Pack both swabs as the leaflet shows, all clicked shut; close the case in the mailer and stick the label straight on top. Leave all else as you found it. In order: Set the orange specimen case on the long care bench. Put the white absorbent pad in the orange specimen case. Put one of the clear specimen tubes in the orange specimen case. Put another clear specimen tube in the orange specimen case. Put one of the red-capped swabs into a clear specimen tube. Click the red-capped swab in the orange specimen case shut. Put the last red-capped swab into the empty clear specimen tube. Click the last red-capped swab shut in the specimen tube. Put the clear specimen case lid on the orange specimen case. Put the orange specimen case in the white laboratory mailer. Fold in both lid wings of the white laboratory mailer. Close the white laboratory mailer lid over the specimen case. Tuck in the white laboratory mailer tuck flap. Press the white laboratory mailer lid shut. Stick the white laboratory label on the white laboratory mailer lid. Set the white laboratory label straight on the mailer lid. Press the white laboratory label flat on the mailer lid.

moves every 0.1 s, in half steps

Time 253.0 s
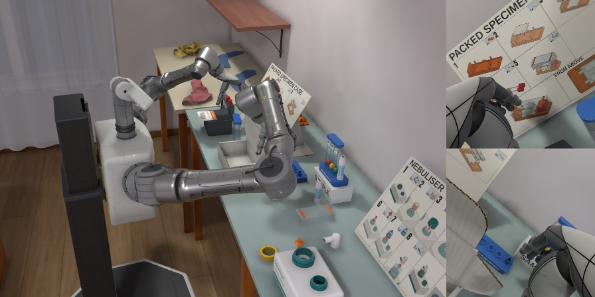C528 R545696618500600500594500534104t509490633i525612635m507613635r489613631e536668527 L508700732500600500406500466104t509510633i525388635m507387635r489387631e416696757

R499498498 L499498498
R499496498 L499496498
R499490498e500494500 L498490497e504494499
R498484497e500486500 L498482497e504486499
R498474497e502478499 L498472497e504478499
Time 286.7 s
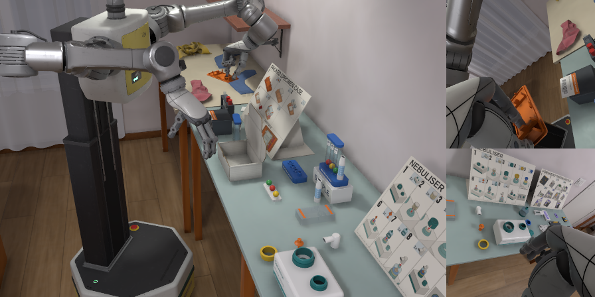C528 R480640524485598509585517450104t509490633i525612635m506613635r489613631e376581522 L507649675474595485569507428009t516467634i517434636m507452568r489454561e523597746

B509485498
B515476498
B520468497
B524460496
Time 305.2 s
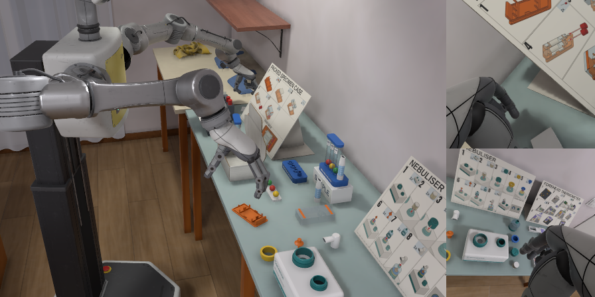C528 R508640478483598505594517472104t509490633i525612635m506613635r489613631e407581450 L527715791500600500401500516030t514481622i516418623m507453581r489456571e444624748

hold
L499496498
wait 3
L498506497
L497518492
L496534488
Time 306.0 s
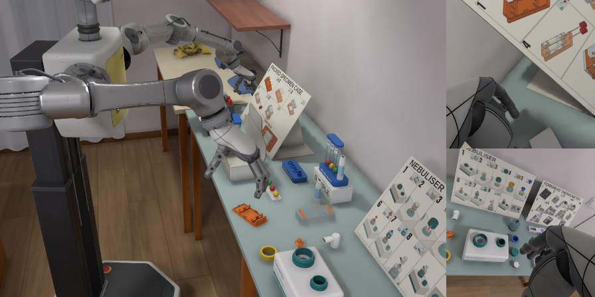C528 R508640478483598505594517472104t509490633i525612635m506613635r489613631e407581450 L527717790500600500401500517030t514481622i516418623m507453581r489456571e444625748

L496546484
L496554484
L497554485
L497546490
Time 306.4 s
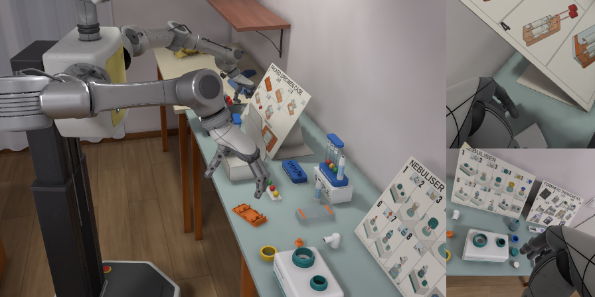C528 R508640478483598505594517472104t509490633i525612635m506613635r489613631e407581450 L526728787500600499401500517030t514481622i516418623m507453581r489456571e446633746

L498536494
L498528497
L496520498
L497512500
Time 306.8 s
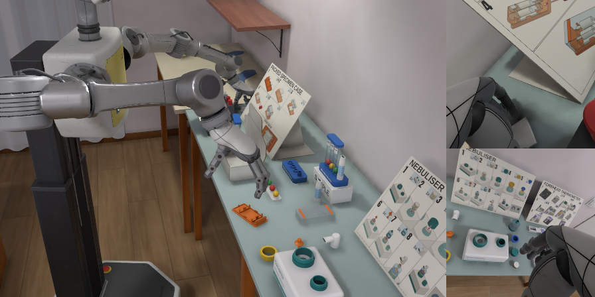C528 R508640478483598505594517472104t509490633i525612635m506613635r489613631e407581450 L526735787500600500401500516030t514481622i516418623m507453581r489456571e448639744

L499506498
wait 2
Lt500499500
hold
Lt500498501i500501501
Lt501495501i501504501
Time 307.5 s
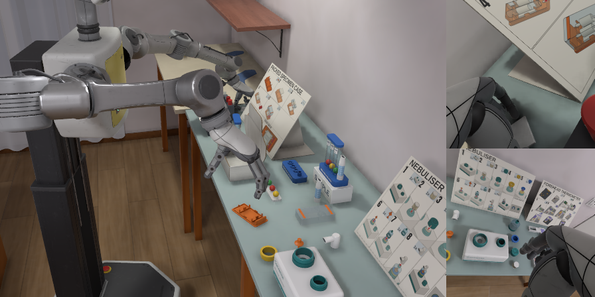C528 R508640478483598505594517472104t509490633i525612635m506613635r489613631e407581450 L527735787500600500401500516029t515481622i517418623m507453581r489456571e449640743

hold
Li501505500
L496504498t500497500i500505500
Lt500500499i499500500
Lt500497499i500502499m500500499r500500499
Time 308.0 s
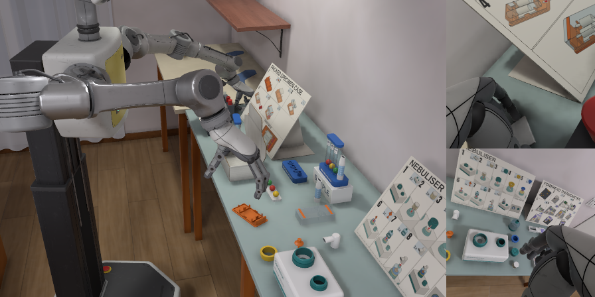C528 R507640478483598505594517472104t509490633i525612635m506613635r489613631e407581450 L527735787500600500401500516024t515477622i517422623m507453581r489456571e449640743

Lt500495499i500504499m500500496r500500497
Lt500495499
Lt500495500m500500497r500500497
Lt500495500i501504500m500500497r500500497
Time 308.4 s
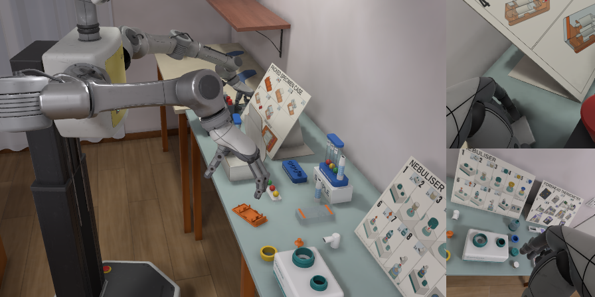C528 R508640478483598505594517472104t509490633i525612635m506613635r489613631e407581450 L527735787500600500401500516023t515476622i517422623m507453576r489456568e449640743

Lt500496500m500500497r500500497
Lt500496499m500500497r500500497
Lt500496499m500500497r500499497
L497500500
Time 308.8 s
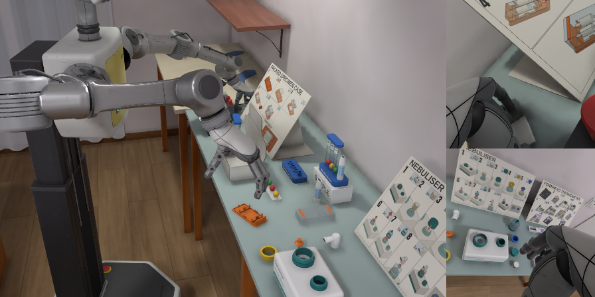C528 R508640478483598505594517472104t509490633i525612635m506613635r489613631e407581450 L527735787500600500401500516023t515476622i517423623m507452572r489455564e449640743

L497496500t500496499m500500497r500499498
L496490498
L496482498t500495500i500505499m500499498r500499499
L498472497
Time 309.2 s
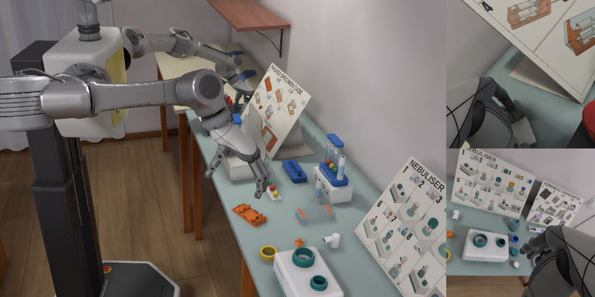C528 R508640478483598505594517472104t509490633i525612635m506613635r489613631e407581450 L526733787500600500401500516022t515476622i517423623m507452570r489454562e447638744

L499460498e494466512
L499446498e491452514
L497436500t500495499i501506499e486444515
L493422497
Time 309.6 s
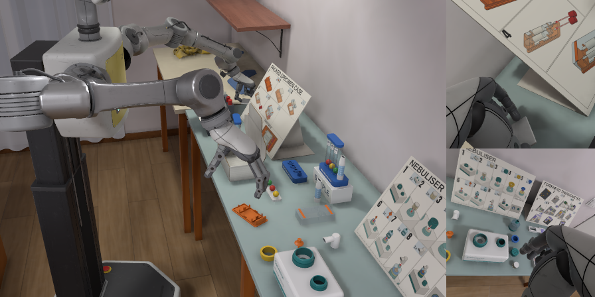C528 R508640478483598505594517472104t509490633i525612635m506613635r489613631e407581450 L526722787500600500401500516022t515476623i517423624m507452569r489454562e444628748

L486414498
L482402496
L477396492500502500500
L472400475500506500500
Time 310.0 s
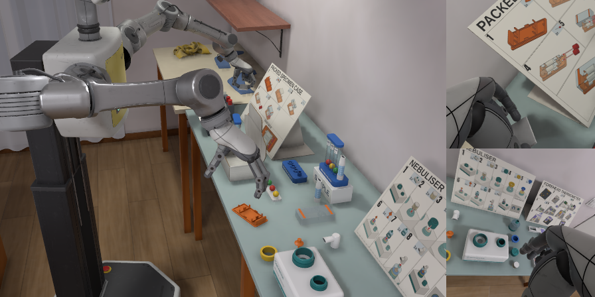C528 R508640478483598505594517472104t509490633i525612635m506613635r489613631e407581450 L523702786500600501401500517022t515476623i517424624m507452569r489454562e435611752

L470412455498512501500
L470430431498518501500
L468442412497522500500
L468450400497526500500
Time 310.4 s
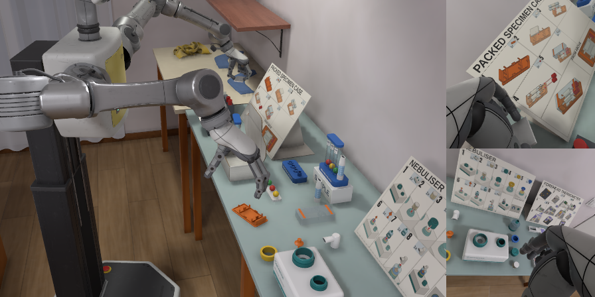C528 R508640478483598505594517472104t509490633i525612635m506613635r489613631e408581450 L516689771500600501405500530022t515476623i517424624m507452569r489454562e424596752

L468452397498526501500
L468452397498526501500
L468452397498528501500
L468452397497528500500t500494498
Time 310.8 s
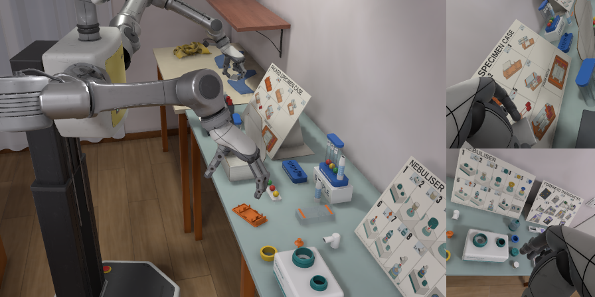C528 R508640478483598505594517472104t509490633i525612635m506613635r489613631e408581450 L510679750500600501412500547022t515476623i517424624m507452569r489454562e415586751

L472454397497528500500t500494498
L478460395498530501500t500494499
L486468392498532501500t500495499
L495474387498532501500
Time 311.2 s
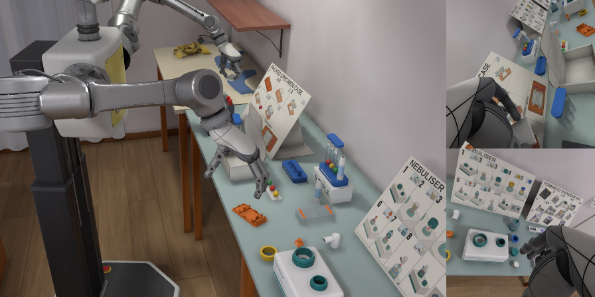C528 R507640478483598505594517472104t509490633i525612635m506613635r489613631e408581450 L506672728500600501424500564022t515476622i517423624m507452569r489454562e411581749

L501480386498534501500
L507482384497534500500t500495499
L507484387497534500500t500495499
L504484386498534501500t500495499
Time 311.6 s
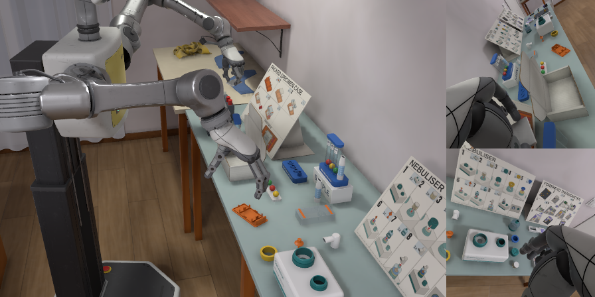C528 R508640478483598505594517472104t509490633i525612635m506613635r489613631e408581450 L508668704500600501441500581022t515476622i517424624m507452569r489454562e417585750

L504484386498534501500t500495499e558536502
L505484388497534500500t500495499e568534498
L506482385499534498500t500495499
L504484386500534500500t500495499
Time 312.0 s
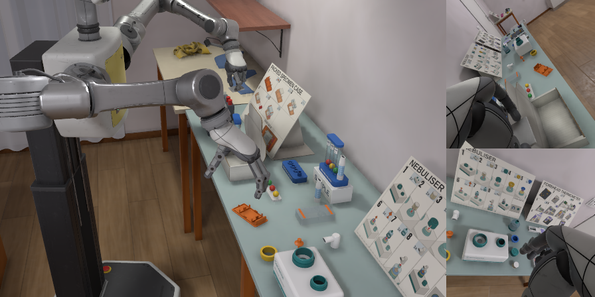C528 R508640478483598505594517472104t509490633i525612635m506613635r489613631e408581450 L510665683500600500460500592022t515476622i517424624m507452569r489454562e430592751

L504484386500534500500t500495499
L505482388497534500500t500495499
L505482388497532500500t500495499
L505486388498532501500t500495499e605536454
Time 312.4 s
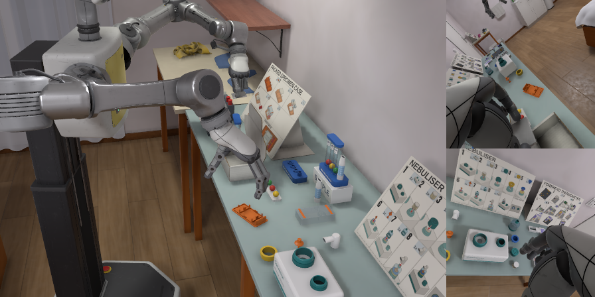C528 R508640478483598505594517472104t509490633i525612635m506613635r489613631e407581450 L512662656500600500486500599022t515476622i517424624m507452569r489454562e449601746

L505490388500534500500t500495499i501506498e605534447
L508502391499532498500t500495499e602538439
Re504502499 L509516393499530498500t500495499e597540430
L511532396497528500500t500494499e594544425
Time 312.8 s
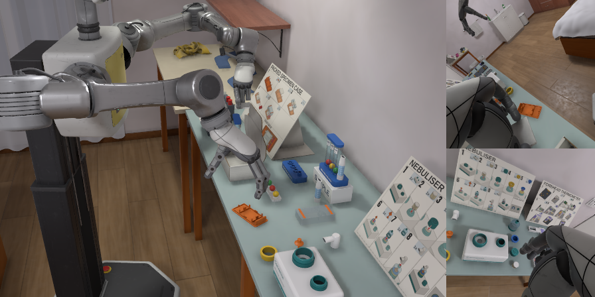C528 R508640478483598505594517472104t509490633i525612635m506613635r489613631e407581450 L514664633500600501510499600022t515476622i518424624m507452569r489454562e470608734

L512542397498528501500t500494499
L515542398499528498500t500494499
L515544398499528498500t500494499
L516544399499528498500t500495499
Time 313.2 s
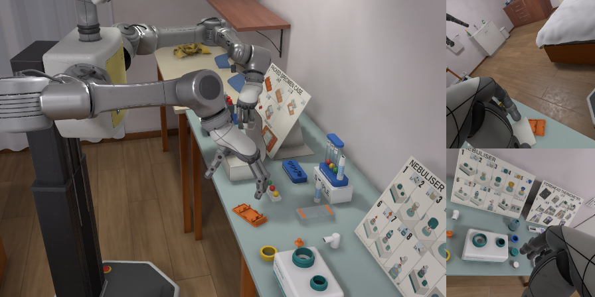C528 R508640478483598505594517472104t509490633i525612635m506613635r489613631e407581450 L518673612499600500530500595022t515476623i518424624m507452569r489454562e488618715

L514544399499528498500t500495499e560536392
L515542401499526498500t500494499
L516544399499526498500t500494499
L516544399499526498500t500494499
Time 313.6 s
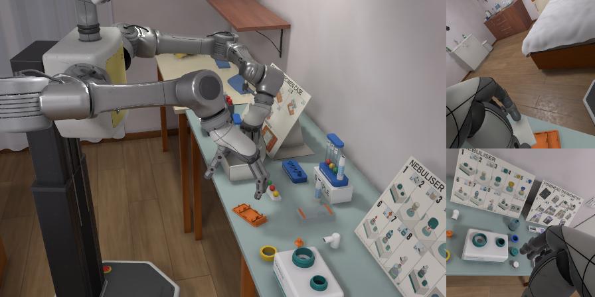C528 R508640477483598505594517472104t509490633i525612635m506613635r489613631e407581450 L522683590499600501548500588022t515476623i518424624m507452569r489454562e500626692

L516546402499528498500t500494499
L514548416498526497500t500494499
L511554430498526497500t500494499
L509560451499524498500t500494498e502528410
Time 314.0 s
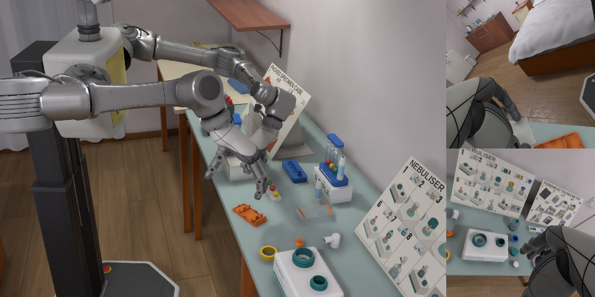C528 R508640477483598505594517472104t509490633i525612635m506613635r489613631e407581450 L525694572499600500565501576022t515476623i518424624m507452569r489454562e504633668

L508564467499524498500t500494498e497528421
L508566477500522497500t500495498e491530430
L506562481500520497500t500495499e488530435
L505546486499516498500t500494499e489524444
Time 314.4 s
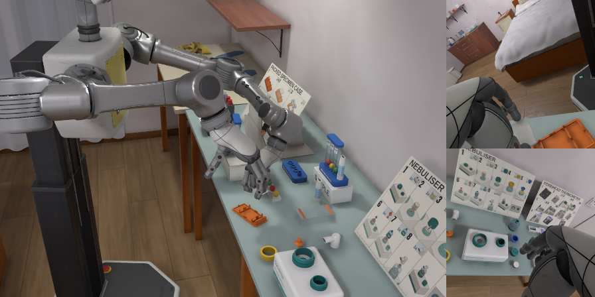C528 R508640478483598505594517472104t509490633i525612635m506613635r489613631e407581450 L527707567499600500576500565023t515476622i518424624m507452569r489454562e503639654

L501528492499510498500t500494499e492514461
L500514497t500494499
Lt500494499
Lt500494499
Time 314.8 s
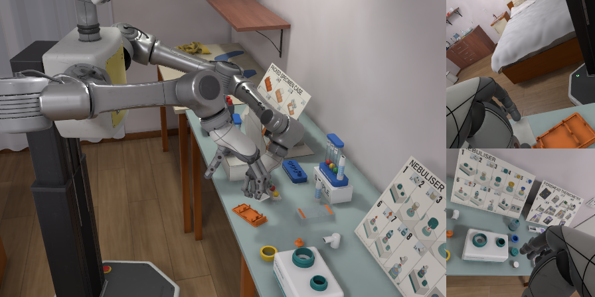C528 R508640478483598505594517472104t509490633i525612635m506613635r489613631e407581450 L528710566500600500578500563022t515476623i518424624m507452569r489454562e502641649

L497496502t500494499
L497498502t500494499
L495504504t500494499
L493512507t500494499
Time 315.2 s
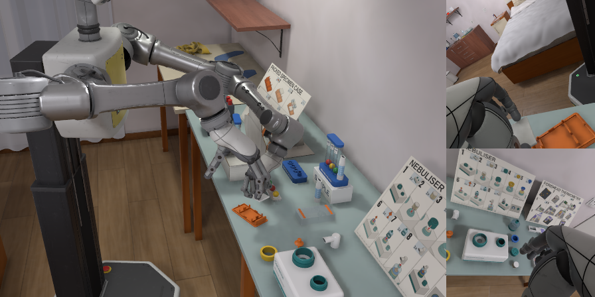C528 R508640477483598505594517472104t509490633i525612635m506613635r489613631e407581450 L527711566500600500578500563022t515476623i518424624m507452569r489454562e502641650

L489522513t500494499
L487532517t500494498
L484540519t500494498
L482544520500498500500t500494498
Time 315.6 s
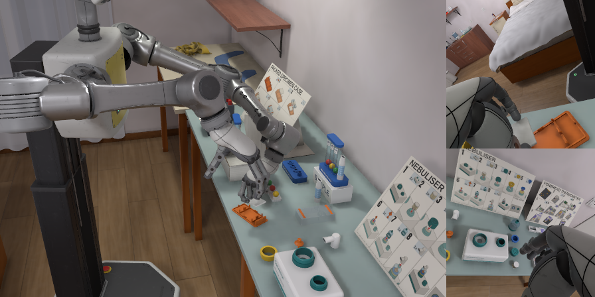C528 R508640478483598505594517472104t509490633i525612635m506613635r489613631e407581450 L525717569500600500577500563022t515476623i518424624m507452569r489454562e500646652

L482542520t500495499
L484542519t500495499
L488538514t500494499e493516500
L491532509t500494499
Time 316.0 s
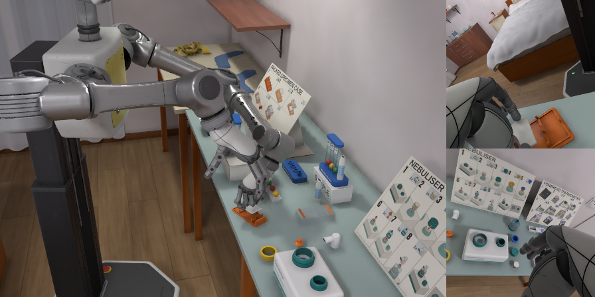C528 R508640478483598505594517472104t509490633i525612635m506613635r489613631e407581450 L523727572500600500577500564022t515476623i518424624m507452569r489454562e498651655

L495524504t500494499
L495522504t500494499
L498516504t500494499
L497512502t500494499
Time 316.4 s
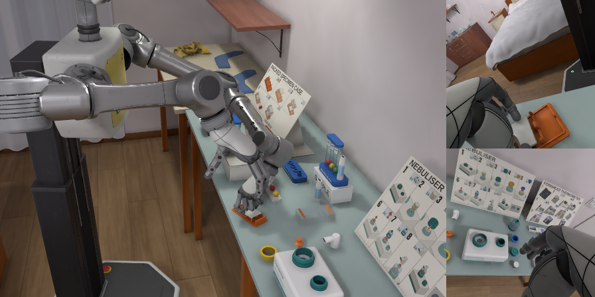C528 R508640477483598505594517472104t509490633i525612635m506613635r489613631e407581450 L522732573500600500577500564022t515476623i518424624m507452569r489454562e497653654

L497508502t500494499
L498506501t500494499
Lt500495499
Lt500495499
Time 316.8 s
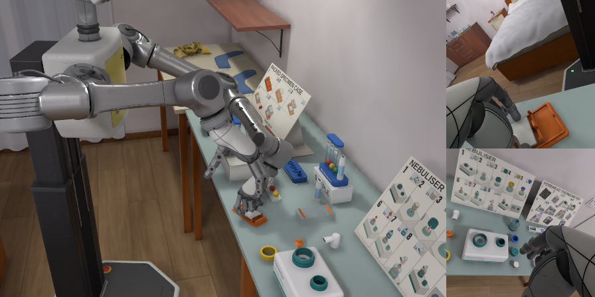C528 R507640478483598505594517472104t509490633i525612635m506613635r489613631e407581450 L522732573500600500577500564022t515476623i518424623m507452569r489454562e497654653

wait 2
Lt500497499i500503499
Lt500499500i500500501
Lt500501500i500499500
hold
Lt500502500i500498500
Lt500503500i500498500
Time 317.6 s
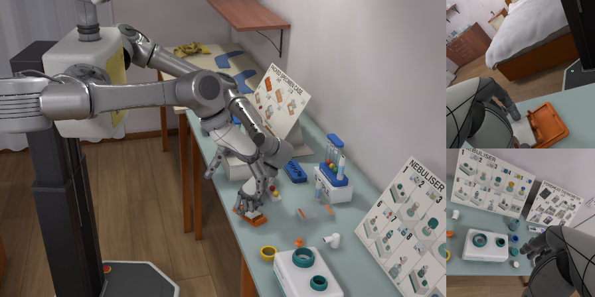C528 R508640478483598505594517472104t509490633i525612635m506613635r489613631e407581450 L522732572500600500577500564023t515476622i518423623m507452569r489454562e497654653

Lt499507501i499493501m500500501
Lt499508501i499492501m500501505r500502504
Li498491501m500500506r500502506
Lt499506501i499497500m500500506r500502507
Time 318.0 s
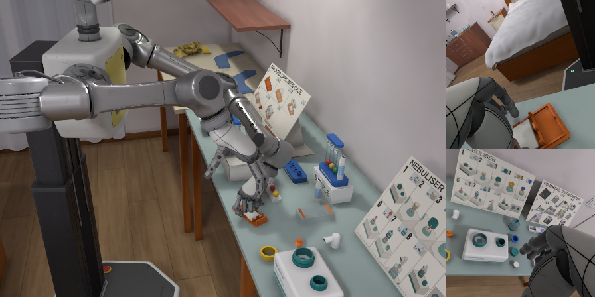C528 R507640478483598505594517472104t509490633i525612635m506613635r489613631e407581450 L522732572500600500577500564030t515480622i517416624m507452574r489456566e497654653

Lt499505501i499501500m500501506
Li500502500r500500503
Li500502500
Lm500500501
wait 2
L498500504
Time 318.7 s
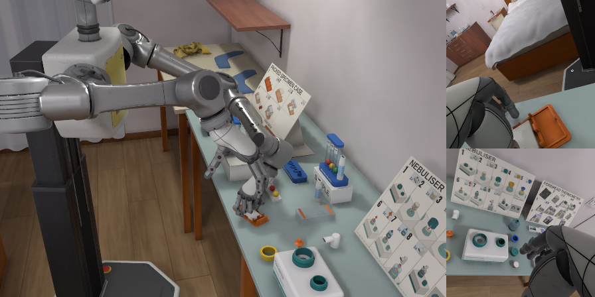C528 R507640478483598505594517472104t509490633i525612635m506613635r489613631e407581450 L522732572500600500577500564031t514482622i516417624m507453580r489456571e497654653

L498496504t499502501
L501484502
L505468496
L507452490t500498500
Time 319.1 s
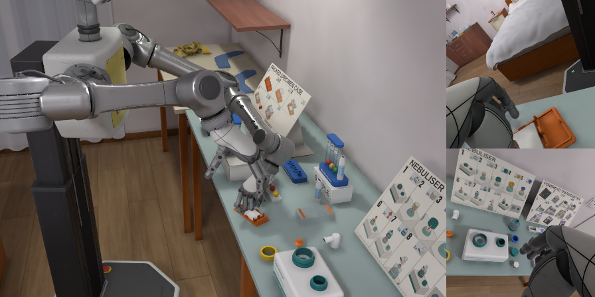C528 R508640478483598505594517472104t509490633i525612635m506613635r489613631e407581450 L523728572500600500577500564033t514484623i516417624m507453580r489456571e498652654

L512438482
L515428479t500497500e515460479
L515430479e514458475
L514440482e510466476
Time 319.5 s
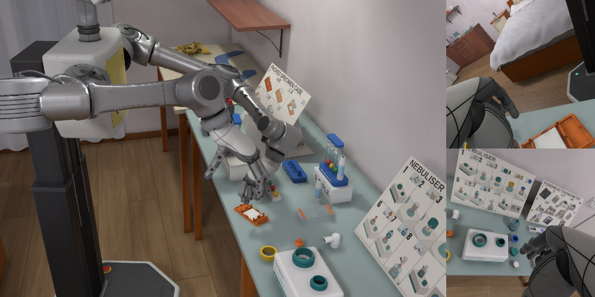C528 R508640477483598505594517472104t509490633i525612635m506613635r489613631e407581450 L526716568500600500577500564031t514482623i516417624m507453580r489456571e501645651

L511456487e505476479
L504474495
Lt500500499
hold
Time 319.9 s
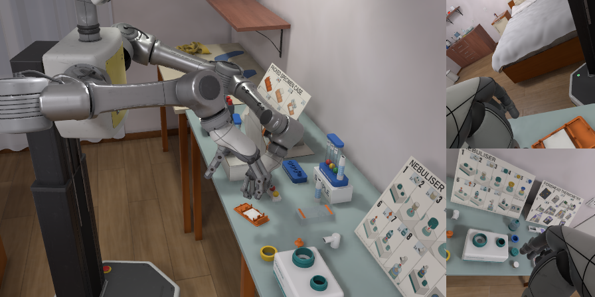C528 R508640478483598505594517472104t509490633i525612635m506613635r489613631e407581450 L528710566500600500577500564030t515481622i516417624m507453580r489456571e502641649

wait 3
L498500504
L497500507
hold
hold
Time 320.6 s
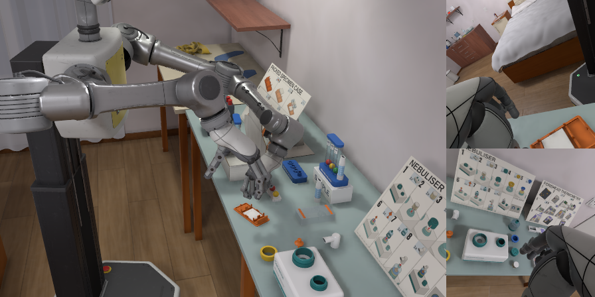C528 R508640477483598505594517472104t509490633i525612635m506613635r489613631e407581450 L528711566500600500577500564030t515481622i516417624m507453580r489456571e502641650

hold
B499500500
B493496500
B483489500
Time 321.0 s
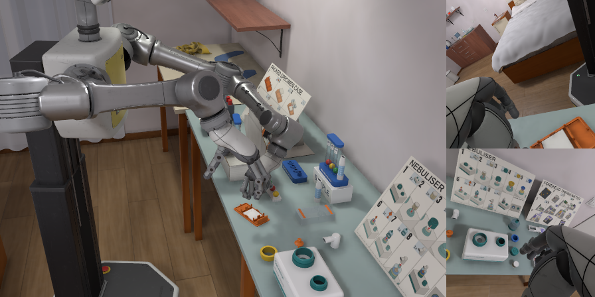C528 R507640477483598505594518472104t509490633i525612635m506613635r489613631e406581450 L527711566499600500577501564030t515481622i516417624m507453580r489456571e501641649

B471480501
B460473501
B452469500
B449467500
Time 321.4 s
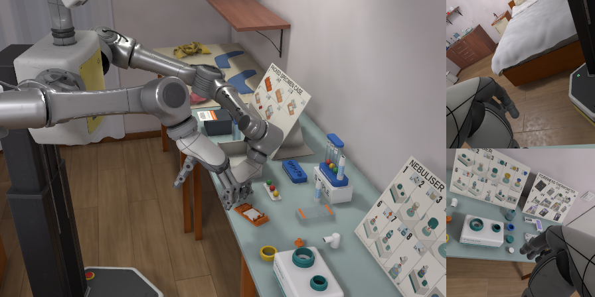C528 R488640465483598505594517472104t509490633i525612635m506613635r489613631e390581440 L508710554500600500577500564030t515481622i516417624m507453580r489456571e485641640

B449467501
B453469501
B460474500
B470480500
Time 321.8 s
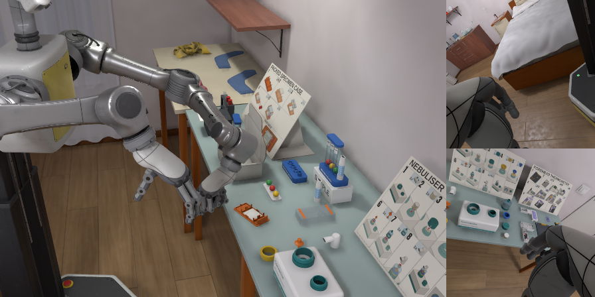C528 R470640454484598505595517472104t509490633i525612635m506613635r489613631e372581428 L489710543500600500577500564030t515481622i516417624m507453580r489456571e465642628

B482488500
hold
hold
hold
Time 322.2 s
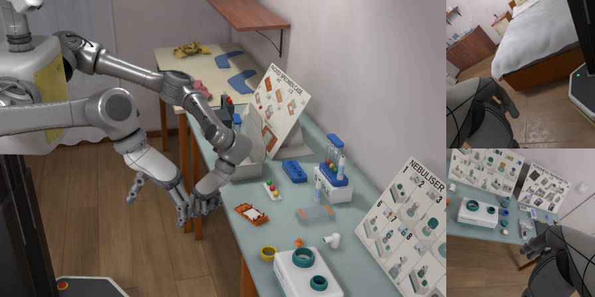C528 R467640452483598505595517472104t509490633i525612635m506613635r489613631e368582425 L487711541500600500577500564030t515481622i516417624m507453580r489456571e460642624

hold
hold
hold
hold
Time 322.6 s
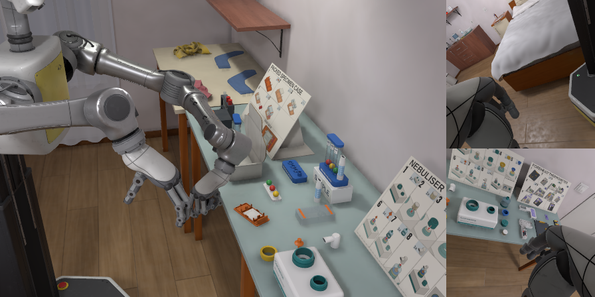C528 R467640452484598505595517472104t509490633i525612635m506613635r489613631e366581425 L487710541500600500577500564030t515481622i516417624m507453580r489456571e461641625

hold
R501498504
Lt500501502i500498503
Lt498508508i499489509
